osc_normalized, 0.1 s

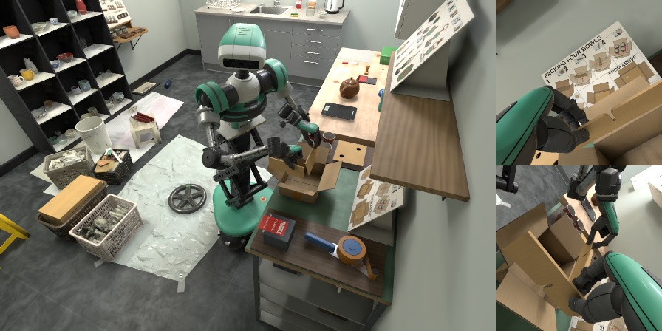R 580 -118 1104, 26 22 -94, -47 88 8, 0, tips 15 37 124, 24 53 126, 7 51 125, -10 43 56, -22 42 51. L 519 98 1064, 38 7 -92, -84 -40 -37, 0, tips 15 -41 125, 24 -56 125, 6 -56 125, -10 -43 56, -22 -42 50. Base. Camera 1168 -820 1930, -59 45 -67, 64 77 -4

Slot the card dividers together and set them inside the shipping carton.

[0.000, 0.000, 0.000, 0.000, 0.000, 0.000, 1.00, 0.000, 0.000, 0.000, 0.000, 0.000, 0.000, 0.000, 0.000, 0.000, 0.000, 0.000, 0.000, 0.000, 0.000, 0.000, -0.044, -0.052, -0.084, -0.026, 0.046, 0.020, 1.00, 0.000, 0.000, 0.000, 0.000, 0.000, 0.000, 0.000, 0.000, 0.000, 0.000, 0.000, 0.000, 0.000, 0.000, 0.000, 0.000, 0.000, 0.000]
